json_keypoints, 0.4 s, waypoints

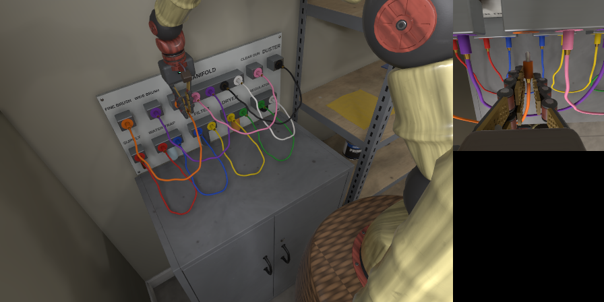R 702 219 299, 9 0 -100, 15 -99 1, 12. Base. Camera -45 309 781, 71 -19 -68, -36 -93 -11
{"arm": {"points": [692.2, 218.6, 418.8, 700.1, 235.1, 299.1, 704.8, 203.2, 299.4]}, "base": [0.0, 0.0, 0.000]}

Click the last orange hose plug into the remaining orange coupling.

{"arm": {"points": [701.2, 220.0, 417.5, 710.5, 230.8, 297.9, 713.5, 210.5, 298.0]}}
